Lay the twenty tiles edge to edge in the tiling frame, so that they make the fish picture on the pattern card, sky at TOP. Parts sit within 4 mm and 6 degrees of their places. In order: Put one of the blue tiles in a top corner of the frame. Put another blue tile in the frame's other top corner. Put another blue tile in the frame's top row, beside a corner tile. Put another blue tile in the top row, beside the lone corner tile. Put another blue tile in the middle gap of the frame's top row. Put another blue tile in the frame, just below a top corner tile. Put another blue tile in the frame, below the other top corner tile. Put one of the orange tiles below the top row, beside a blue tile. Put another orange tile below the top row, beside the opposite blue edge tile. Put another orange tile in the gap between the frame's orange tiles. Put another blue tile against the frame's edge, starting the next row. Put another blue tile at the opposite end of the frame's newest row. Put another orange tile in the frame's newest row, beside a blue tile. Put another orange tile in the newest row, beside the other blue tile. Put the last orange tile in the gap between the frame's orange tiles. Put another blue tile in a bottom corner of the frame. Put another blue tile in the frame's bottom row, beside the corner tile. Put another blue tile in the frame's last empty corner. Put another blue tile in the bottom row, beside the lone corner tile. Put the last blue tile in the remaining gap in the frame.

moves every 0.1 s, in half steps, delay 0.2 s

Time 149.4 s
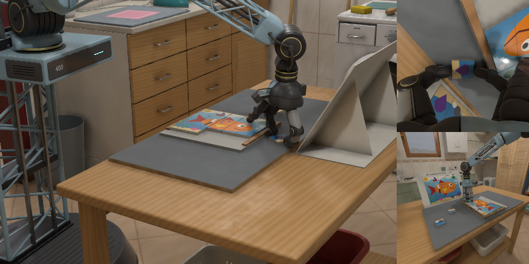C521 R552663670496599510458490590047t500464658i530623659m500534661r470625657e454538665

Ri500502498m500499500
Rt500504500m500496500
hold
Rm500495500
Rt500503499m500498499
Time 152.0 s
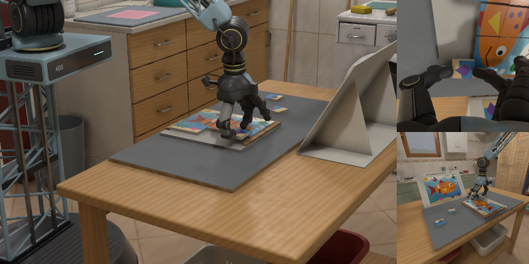C521 R522656667505600508554491583039t500468658i530614665m500530660r470615665e435509671

R498502498
R498504498
R498508498
R500512500
R500514500
R502510502
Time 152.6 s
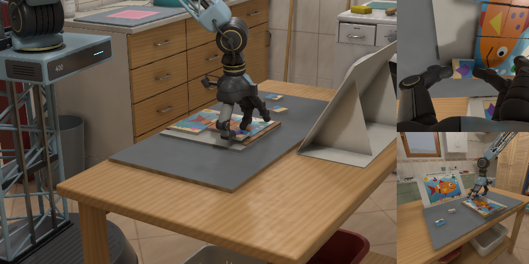C521 R522658667505600508554491583039t500468658i530614665m500530660r470615665e436510670

R504506501
R506502501
hold
hold
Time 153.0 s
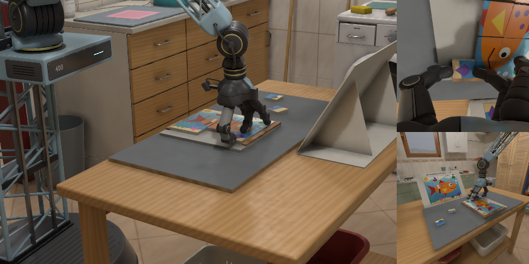C521 R523660667505600508554491583039t500468658i530614665m500530660r470615665e437511670

hold
Rt500501500m500499500
Rt500501500m500501500
R500494500t500499500
R500490500
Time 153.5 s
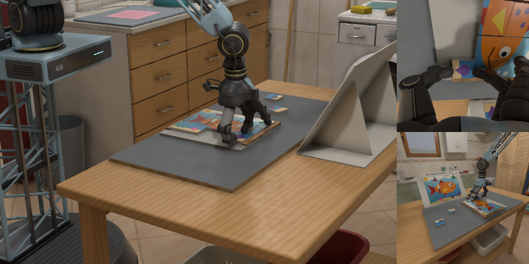C521 R523660667505600508554491583040t500468658i530614665m500531660r470615665e437511670

R500482500t500498500m500502500
R500476502502498500500t500496500i500505497m500503500r500504497
R504476514502494500500i500507495r500507494
R510482527500488500500i500508494r500508494
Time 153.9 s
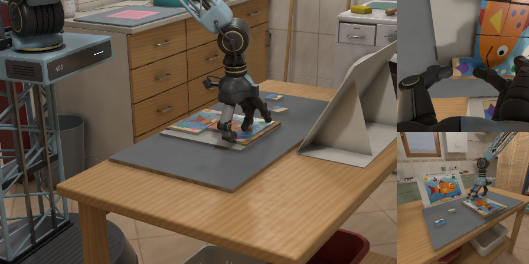C521 R523656667505600508554491584043t500466658i530615664m500532660r470615665e435509671

R519492552498476500500i500506495r500506495
R527498577498466500500r500504497
R534500600498458500500
R537500612498452500500i500502499r500503497
